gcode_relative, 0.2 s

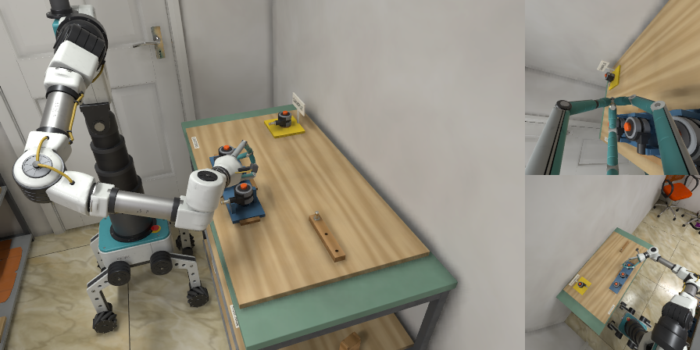R 434 -415 166, 57 78 -27, -31 -10 -95, 5, tips 0 -9 199, 9 5 199, -7 4 199. Base. Camera 202 -1347 782, 23 78 -59, 95 -30 -3

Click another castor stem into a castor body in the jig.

G91 G1 X-35.0 Y9.3 Z-10.3 A0.4 B-4.7 C-9.5 S0.0
